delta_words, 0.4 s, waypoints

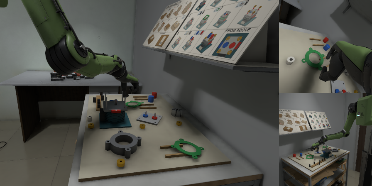R -26 290 861, 18 98 6, 61 -16 78, 17, tips 17 24 106, 17 68 108, 6 44 74, -10 41 66. Base. Camera 1193, 2 30 95, 100 -7 0

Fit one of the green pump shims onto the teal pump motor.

R left 12 down 49 away 27 tipnear 6 cw 1 tipleft 4 close 1t500501500i500501500m500500500r500500500
